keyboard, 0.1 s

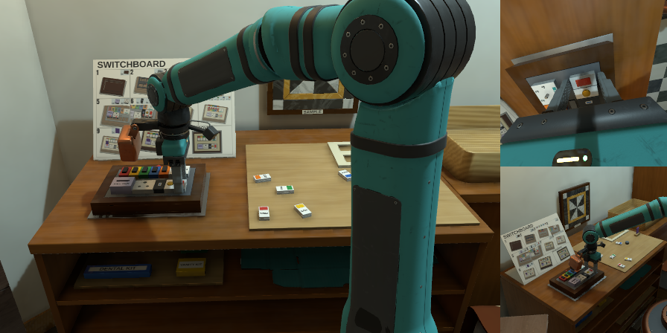R -172 481 862, 0 100 0, 3 0 -100, 52. Camera 1318, 0 46 89, 100 1 0

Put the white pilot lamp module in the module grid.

> s1 z3
